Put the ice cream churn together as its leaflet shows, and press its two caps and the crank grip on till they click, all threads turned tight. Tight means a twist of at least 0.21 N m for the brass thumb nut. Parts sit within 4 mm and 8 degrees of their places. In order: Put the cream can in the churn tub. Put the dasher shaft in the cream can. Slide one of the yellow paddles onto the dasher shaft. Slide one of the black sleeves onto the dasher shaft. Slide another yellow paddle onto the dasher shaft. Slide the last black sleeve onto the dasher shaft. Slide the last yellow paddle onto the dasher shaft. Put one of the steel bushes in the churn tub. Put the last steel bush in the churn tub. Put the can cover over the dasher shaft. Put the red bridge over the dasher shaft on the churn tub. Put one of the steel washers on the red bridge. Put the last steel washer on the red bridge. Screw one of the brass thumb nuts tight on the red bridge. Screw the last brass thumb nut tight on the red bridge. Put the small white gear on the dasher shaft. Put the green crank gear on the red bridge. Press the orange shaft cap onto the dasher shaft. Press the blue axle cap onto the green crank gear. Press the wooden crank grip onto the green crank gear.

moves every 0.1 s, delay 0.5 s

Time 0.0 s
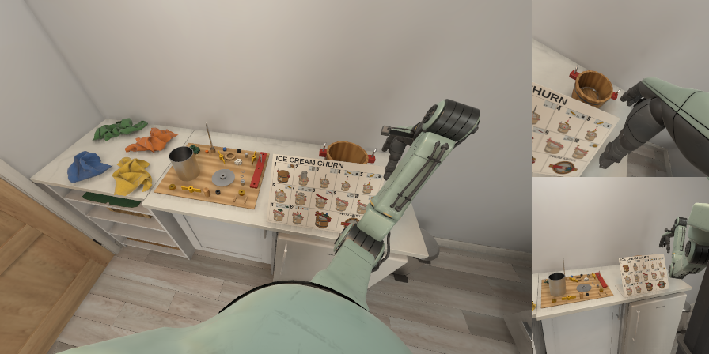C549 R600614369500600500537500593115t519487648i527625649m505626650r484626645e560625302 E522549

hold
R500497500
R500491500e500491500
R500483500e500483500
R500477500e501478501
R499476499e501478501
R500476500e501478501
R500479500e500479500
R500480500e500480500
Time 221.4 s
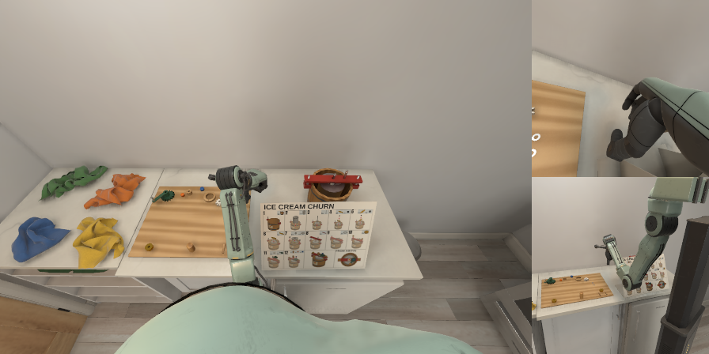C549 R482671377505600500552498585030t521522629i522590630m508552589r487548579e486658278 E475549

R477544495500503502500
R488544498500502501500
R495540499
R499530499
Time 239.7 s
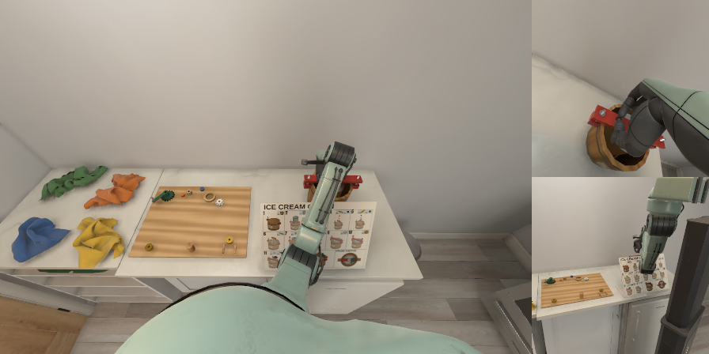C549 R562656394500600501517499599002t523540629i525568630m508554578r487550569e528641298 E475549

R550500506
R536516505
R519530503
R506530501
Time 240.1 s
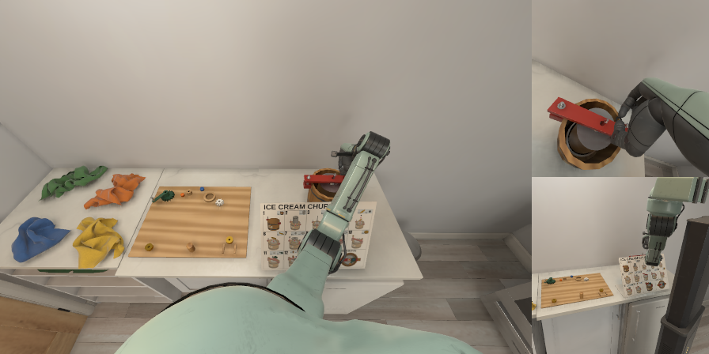C549 R585650397500600501517499599002t523540629i525568630m508554578r487550569e542629304 E475549

R500521500
R498511500
hold
hold
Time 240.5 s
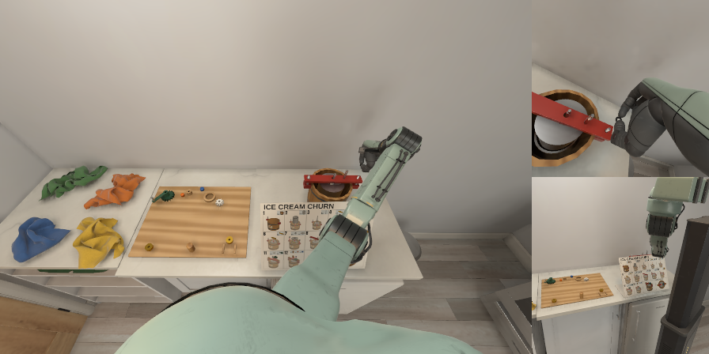C549 R603653399499600500517500599002t522540629i525568630m508554578r487550569e550621305 E475549

hold
hold
hold
R500500500
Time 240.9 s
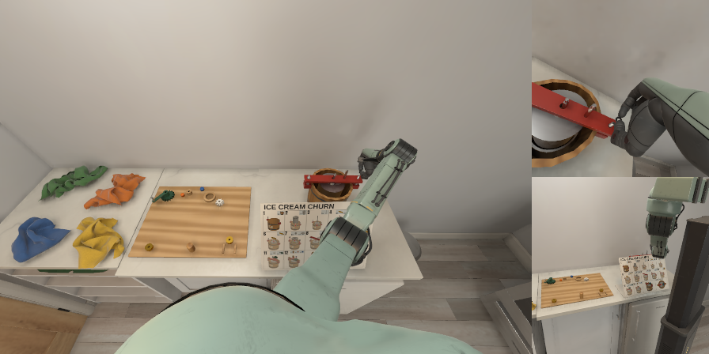C549 R605661399500600501517499598002t522540629i525568630m508554578r487550569e550622304 E475549

hold
hold
R500505500
R500509500500500499500
R500510500
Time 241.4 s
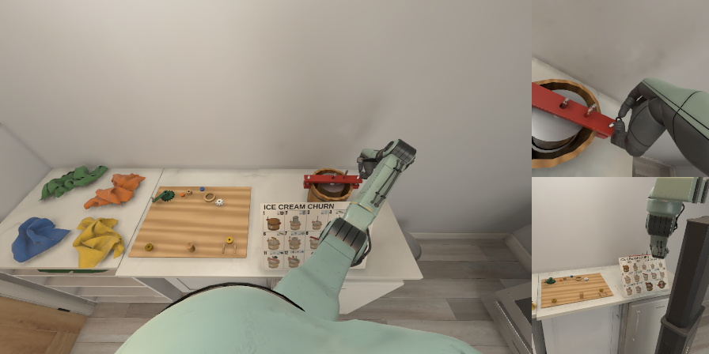C549 R605661399500600501517499598002t522540629i525568630m508554578r487550569e550623304 E475549

R500508500
R500507500
R500506500
R499506500
R499507500
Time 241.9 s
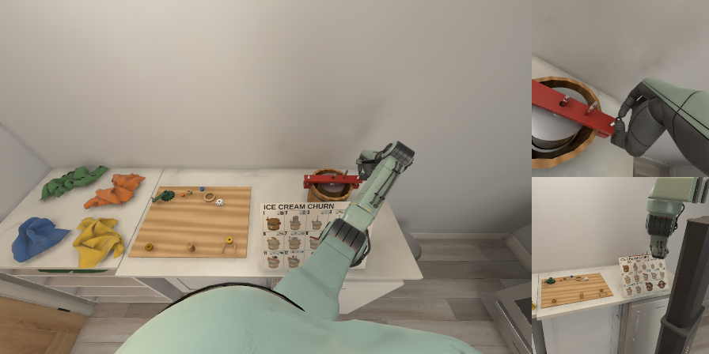C549 R605664400501600501517499598002t522540629i525568630m508554578r487550569e549623304 E475549

R500508500
R500508500
R500505499
hold
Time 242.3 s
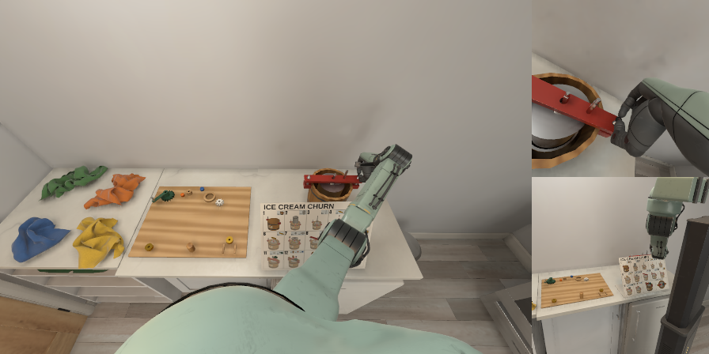C549 R605667400501600501517499598002t522540629i525568630m508554578r487550569e549624304 E475549

R500499500
hold
Rt501503499i500497499
Rt500501500i500499500
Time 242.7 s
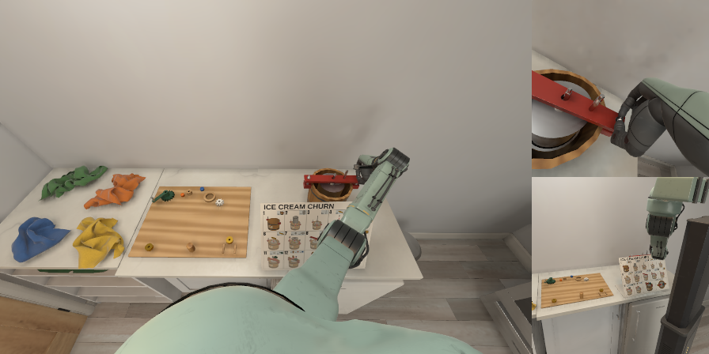C549 R605670399501600501517499598002t522540629i525568630m508554578r487550569e549624303 E475549

R500499500t500499500i500501500
hold
R500498500t500498500i500502500
R500492500t500496500i499506500m500499505r500499505
R500486500t500493501i499509500m500499508r500499506
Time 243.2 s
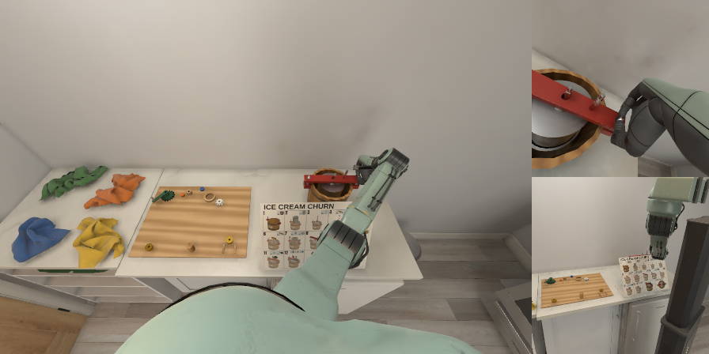C549 R605670400501600501517499598002t523540629i525568631m508554578r487550569e549624303 E475549

R500485500t500495500i499508500m500499508r500499507
R499488499t500498500m500500505r500499506
R499494499m500500503
R500499500
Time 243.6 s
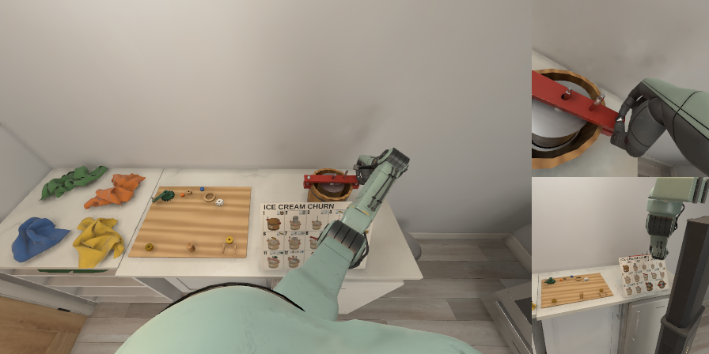C549 R605669400501600501517499598004t523538629i525570631m508554578r487550569e549624303 E475549

Rm500500501r500500501
hold
hold
Rt500497505i499505507m499500506
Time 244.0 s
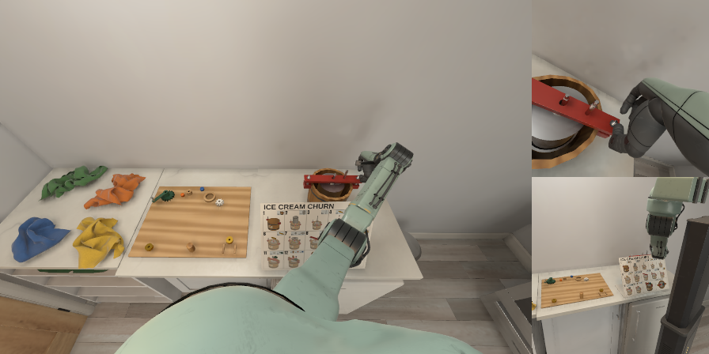C549 R605664400501600501517498598014t523533629i524579631m508552588r487549578e549623304 E475549

Rt500485515i500519517m498502525
Rt499471519i503535518m498527549
Rt499463512i507536509m501564550
Rt499472503i505520501m502560530
Rt498486499i504509498m502541508
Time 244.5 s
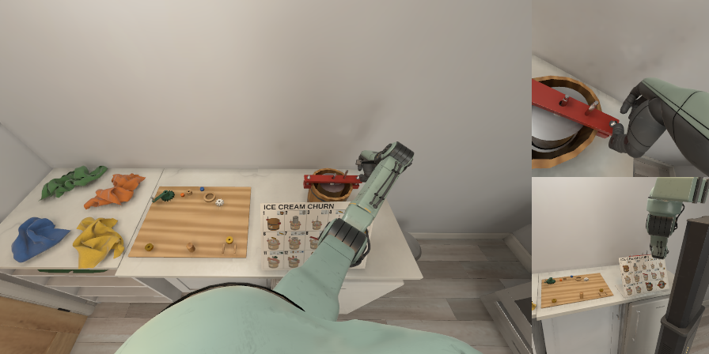C549 R605664400501600501517499598014t523533629i523579631m508552589r487548580e549623304 E475549

Rt498494498m501518500
Rt499497499
Ri501501500
Rt500499500
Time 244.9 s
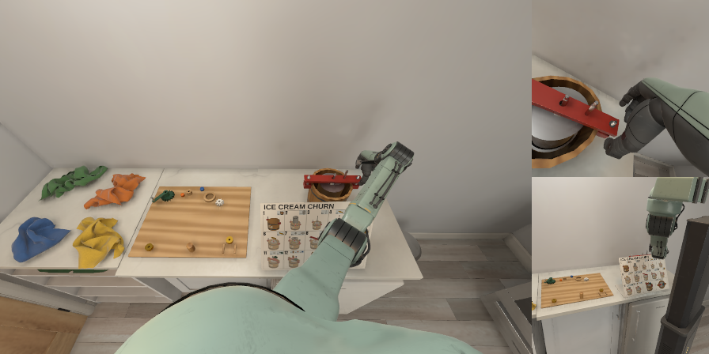C549 R605664400501600501517499598093t522497649i528620650m507597648r487548580e549623304 E475549

hold
hold
R498488499t500506501i500498500m500498500
R494476499t500510501i500495501m500494500
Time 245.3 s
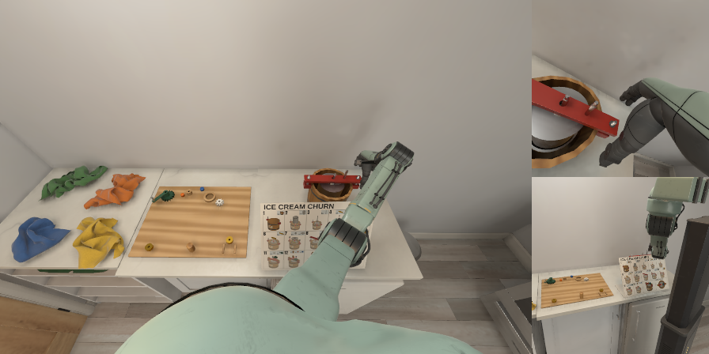C549 R605664400501600501517499598115t520487647i530625649m508625650r487548580e549623304 E475549

R480469497500499500500t500511501i500492501m500491500
R465472494500497500500t500510500i500491500m500490500
R454486493500496500500t500510500i500490500m500490500
R448500492499495501500t500510500i500491500m500490500
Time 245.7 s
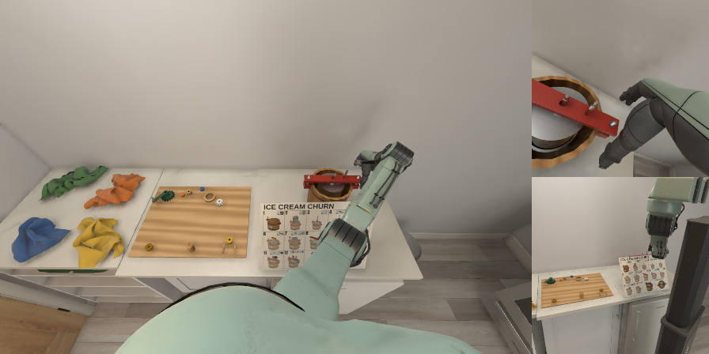C549 R605663399501600501517499598115t520487648i531625649m508625650r487548580e549623304 E475549

R446508492499495501500t500511500i500490500m500490500
R447509492499495501500t500511500i500490500m500490500
R447510491499495501500t500510500i500490500m500489500
R446509491499495501500t500509500i500490500m500489500
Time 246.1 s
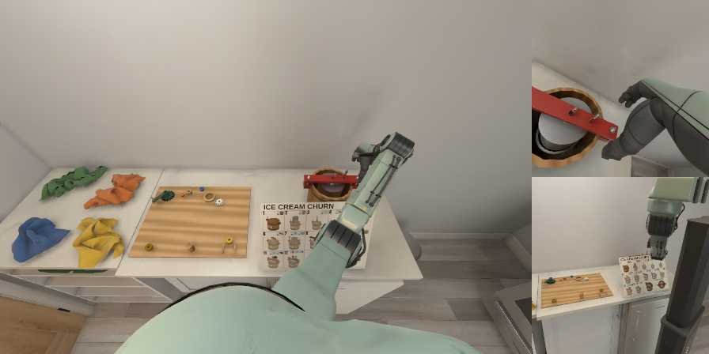C549 R594651398502600502515497599094t520502649i531614650m508614650r487548580e543629303 E475549

R445509491499495501500t500508500i500489500m500489500
R446510491499495501500t500498500i500499500m500499500
R447510491499495501500t500503500i500498500m500498500r500500498
R447510492499495501500t500499500i500498500r499500500
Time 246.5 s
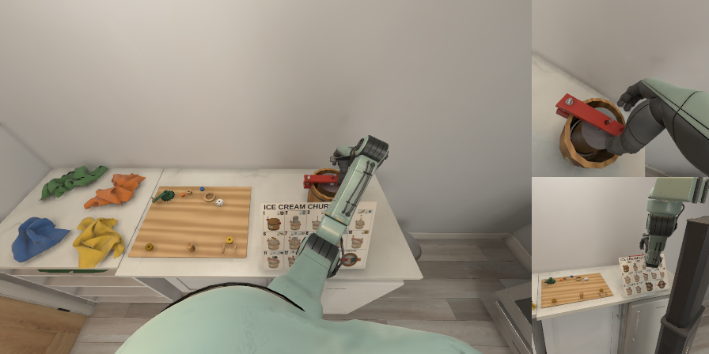C549 R571654394502600502508498600067t520515649i531601650m508601650r487548580e531640298 E475549

R446509492499495501500t500504500i500495500m500495500r500500501
R446509491500495501500t500502500i500499500m500499500r500500501
R447509491500495500500t500506499i500497499m500498499r500500498
R448509490499495500500t500502500i500498500m500498500r500499500
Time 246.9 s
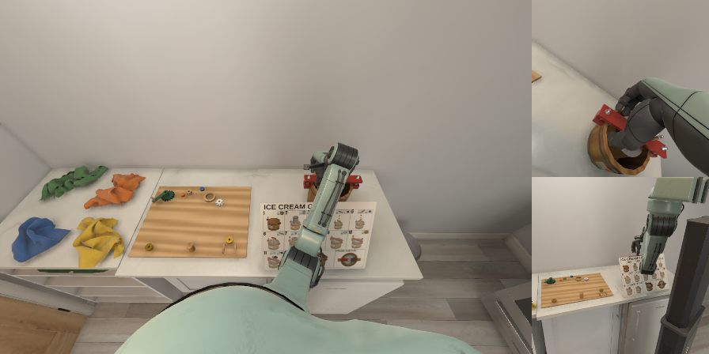C549 R548658390501600502501498600053t520521649i531593650m508592650r487548580e519648293 E475549

R448509489499495501500t500502500i500498500r501500500
R447509489500495501500t500499500m500500501r500500501
R448509488500495501500
R449509487500496501500
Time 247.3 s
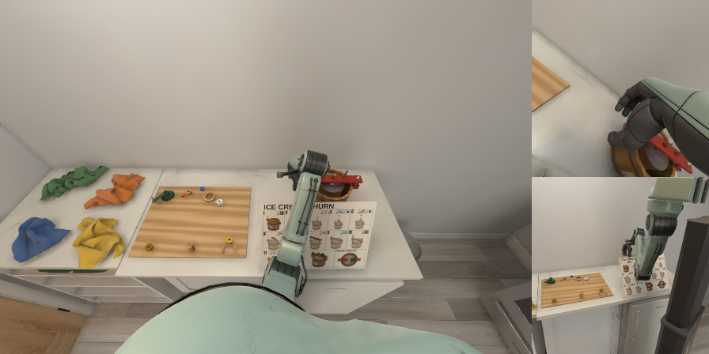C549 R524662386501600502493498600046t520524649i531589650m508589650r487548580e509654286 E475549

R449509486500496501500
R449509485499495500500
R449508485499495500500
R449509484500495501500m500499500
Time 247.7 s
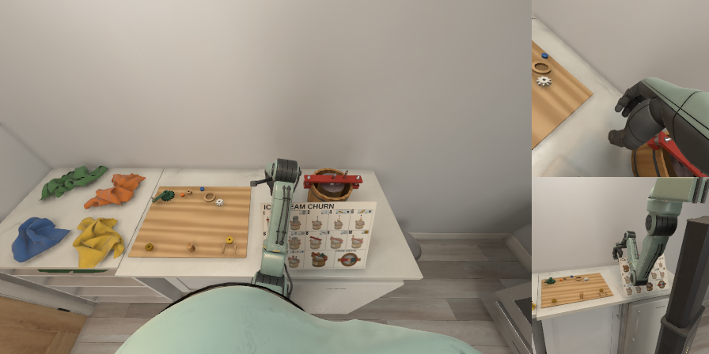C549 R501666381501600501486499599042t520526649i531587650m508587650r487548579e500658280 E475549

R449509483500495501500
R450508482500496501500
R450507481500496501500
R450509480500495501500
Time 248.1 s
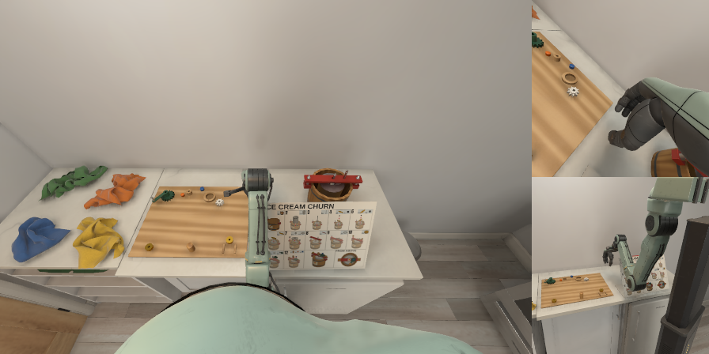C549 R479670375501600501480500598042t520526648i531587650m508587650r486548579e493660274 E475549

R451509481500495501500
R451508481499495501500
R450508481499495500500
R450509481500496500500
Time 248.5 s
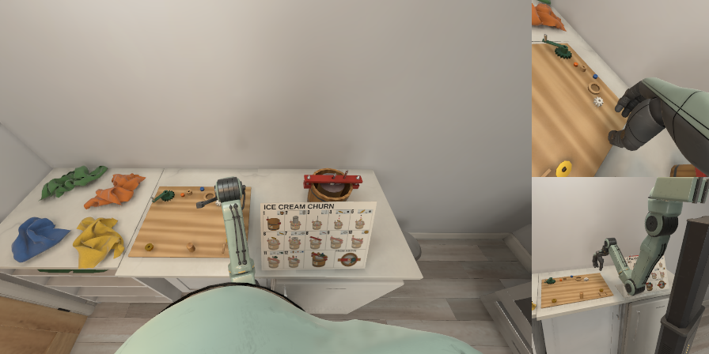C549 R456674367501600501473499596042t520525648i531587650m508586650r486548579e487662268 E475549

R450508481500496501500
R450508481500495501500
R451508481500495501500
R451509480500496501500
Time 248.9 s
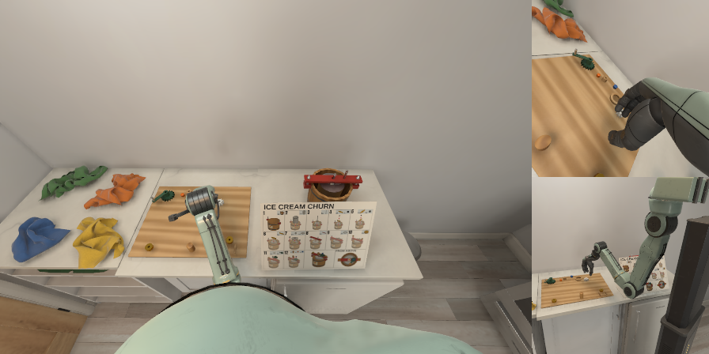C549 R434677359500600500466500594042t520525648i531587650m508586650r486548579e482662265 E475549

R450508481500496501500
R450508481499495501500
R450509481499495501500
R453511482500496501500
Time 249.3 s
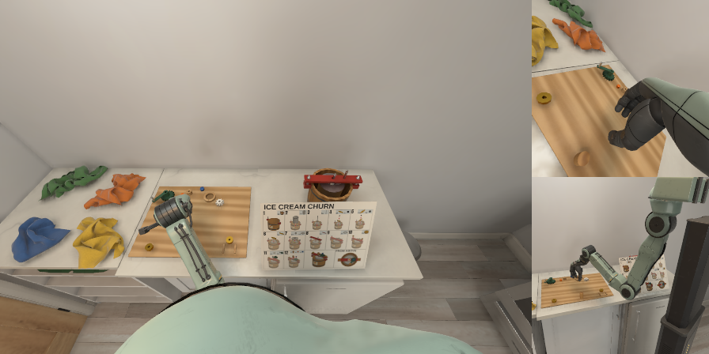C549 R412681350501600501460500592042t520525648i531587650m508586650r486548579e476661264 E475549

R464519486500497501500
R477527490500497501500
R490525496
R499519500
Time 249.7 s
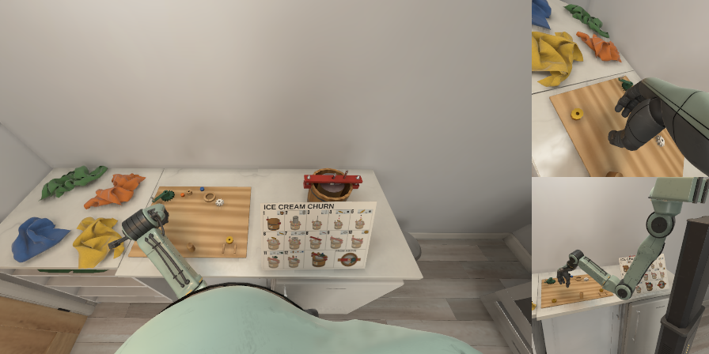C549 R390685342501600500454500589042t520525648i531587650m508586650r486548579e467659265 E475549

R502510501
hold
hold
hold
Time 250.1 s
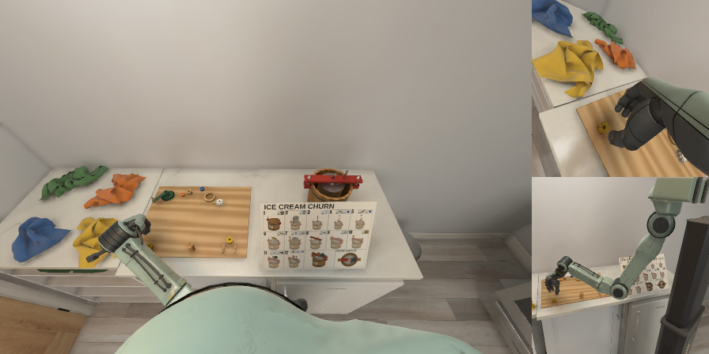C549 R376694336501600500450500587042t520525648i531587650m508586650r486548579e463657264 E475549

hold
R501506500
R501513500
R500518500
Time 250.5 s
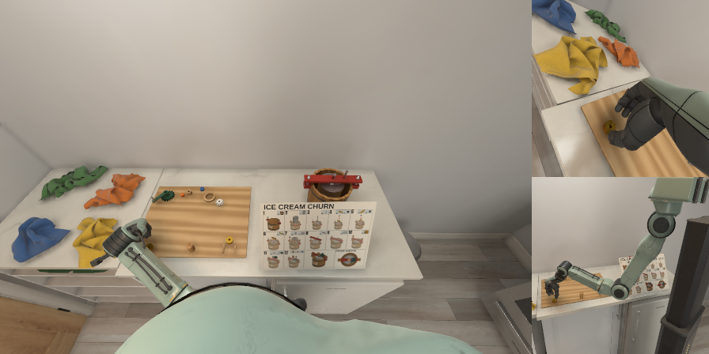C549 R376698336500600500450500587042t520525648i531587650m508586650r486548579e464658263 E475549

R500518500
R500515500
R500510500
R501505500
hold
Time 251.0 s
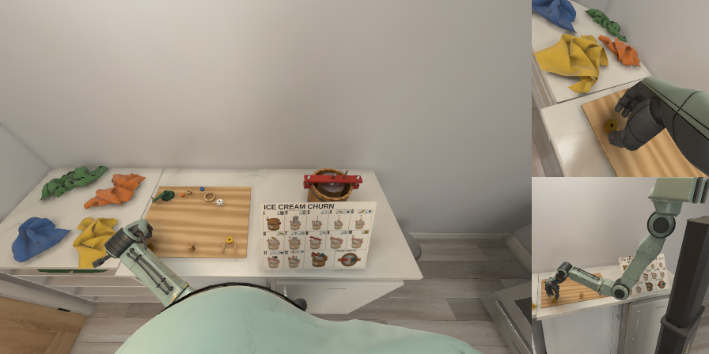C549 R376702336500600500450500587042t520525648i531587650m508586650r486548579e465658263 E475549

R500500500
hold
Rt500501500i500498500m500498500
Rt500504500i500495500m500494500
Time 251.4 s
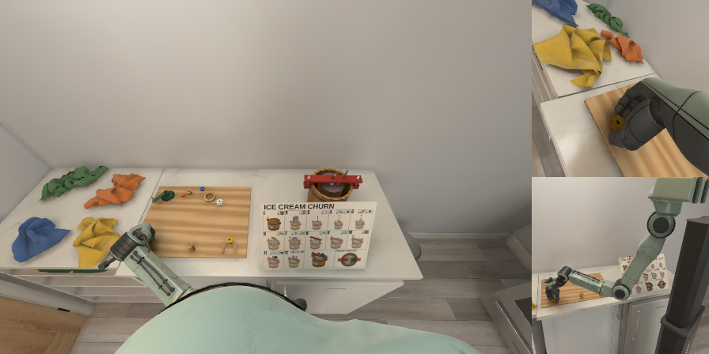C549 R376707336500600500450500587042t520525648i531587650m508586650r486548579e465658263 E475549

R500501500
Rt500504500i500495500m500494500
Rt500504500i500495500m500494500
Ri500495500m500494500
Rt499504500i500495500m500494499
Rt499499500i500495500m500500499
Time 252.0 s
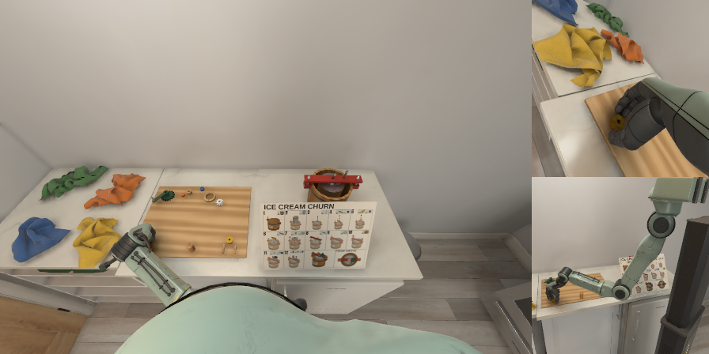C549 R376708336500600500450500587036t520528648i531583650m508582650r486548579e465658263 E475549

Ri500495500m500500499
Rt500502500i500499500m500498500
Rt501511498i500498499m500495499r500500499
Rt501514497i499497498m500494498r500500496
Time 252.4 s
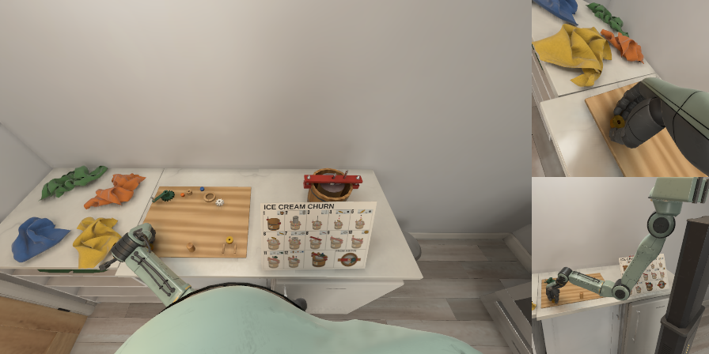C549 R376708336500600500450500587026t520531649i531577650m508576651r486548579e465658263 E475549

Rt501514496i499495498m499493497
Rt501514497i499494498r500500496
Rt501513497r500500497
R501498500r500500497
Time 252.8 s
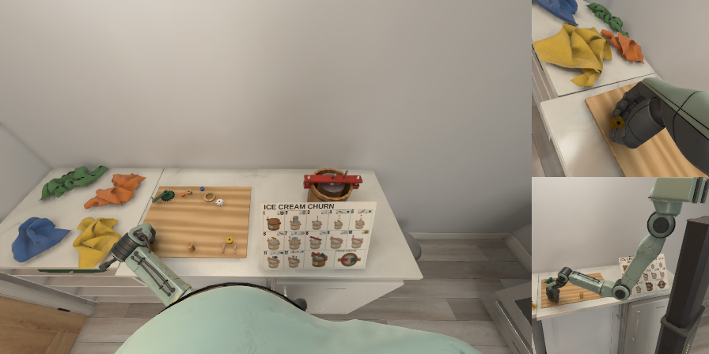C549 R376708336500600500450500587025t519530649i531574650m508575650r486548579e465658263 E475549

R503488501t501514497m500492497r500501497
R508478503
R523476509t501515496i499493498r500501497
R540480515t501516496i499492498m500491497r500501497
